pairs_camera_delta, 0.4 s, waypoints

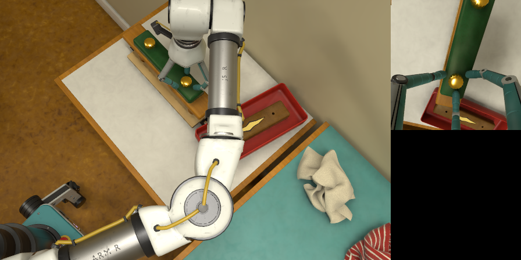R -24 -127 975, -4 32 95, 90 -41 18, 43, tips 0 -28 200, 24 14 199, -24 14 200. Camera 1018, 3 -33 -94

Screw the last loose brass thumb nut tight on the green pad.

position x=+0 y=+0 z=+1 rotation rx=+1.9 ry=-14.7 rz=-43.2 grip=-25 thumb thumb_x=+0 thumb_y=+14 thumb_z=-2 index index_x=-14 index_y=-9 index_z=-2 middle middle_x=+15 middle_y=-9 middle_z=-3
